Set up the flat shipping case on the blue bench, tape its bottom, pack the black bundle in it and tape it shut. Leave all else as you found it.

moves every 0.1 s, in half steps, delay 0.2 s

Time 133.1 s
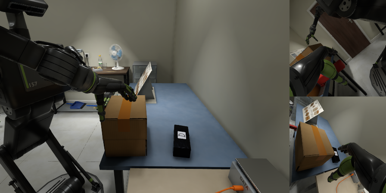C522 R476552363517596521560473575096t515488623i521605624m504606625r488607621l472602604e390478319 L428610483497581441514559580096t515512623i521394624m504394625r488393622l472395602e365576522

hold
hold
B500500501
B498500509
B494499523
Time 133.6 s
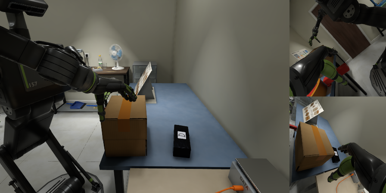C522 R476552363517596521560473575096t515488623i521605624m504606625r488607621l472602604e390478319 L429605486497581441514559580096t515512623i521394624m504394625r488393622l472395602e365575523

B489498540
B486497553
B484497562
B483497568
B483497567
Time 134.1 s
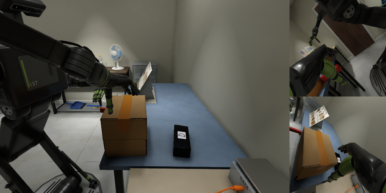C522 R478552383513596524548473584096t515488623i521605624m504606625r488607621l472602604e401478325 L412605497506581441501559581096t515512623i521394624m504394625r488393622l472395602e344575523

B484497562
B486497553
B489498541
B494499525
hold
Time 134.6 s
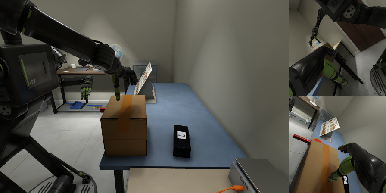C522 R476552410508596526529473592096t515488623i521605624m504606625r488607621l472602604e413478337 L387605507519581444484559579096t515512623i521394624m504394625r488393622l472395602e315575518

hold
hold
L500498498500502500500
hold
hold
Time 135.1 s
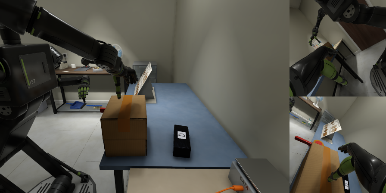C522 R477552412507596526527473592096t515488623i521605624m504606625r488607621l472602604e414478338 L386605508519581444483559579096t515512623i521394624m504394625r488393622l472395602e313575518

hold
hold
hold
Lt509495502i500496498m500498500
Lt540471500i501488494m500491498r499496498
Lt558440485i504472483m500475493r498488495l497495497
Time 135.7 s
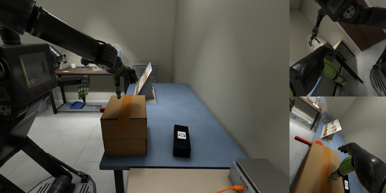C522 R477552412508596526527473592096t515488623i521605624m504606625r488607621l472602604e414478338 L386605508519581444483559579096t517511624i521394624m504394625r488393622l472395602e314575518

Lt546417465i505465474m500465486r497474486l493489492
Lt504415453i504473477m501471485r496470481l490485486
Lt482443466i502488487m501483488r497481486l492490489
Lt480473484m500491491r498490491
Lt488491495i501497496m500494494r499495494l498496495
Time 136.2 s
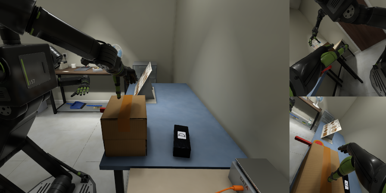C522 R476552412508596526527473592096t515488623i521605624m504606625r488607621l472602604e414478338 L385605508519581444483559579034t568406579i526360601m505354609r483360603l463382591e313575518

Lt494496499m500496496
Rt509505502i500504498m500501500
Rt539530500i501511495m500511498r499504499 Lm500499499
Rt558560485i504527484m501526493r498514494l497505497 Lt501500500
Rt546583465i505535474m501536484r497525487l493512492
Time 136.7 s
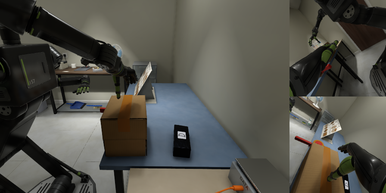C522 R476552412508596526527473592096t531496625i521608623m503610625r488608621l472602604e414478338 L385605508519581444483559579028t557397575i526360601m504347602r482356597l461380589e313575518

Rt504585453i504525480m501530483r496526484l489520483 Lt499500500
Rt482557467i502512489m500517488l491518483 Lt500500499
Ri501505495m500509491r498510491l495508491 Lt499499500
Rt489509495i501505494r499508492l498503496
Rt494504498l499502497 L500498498
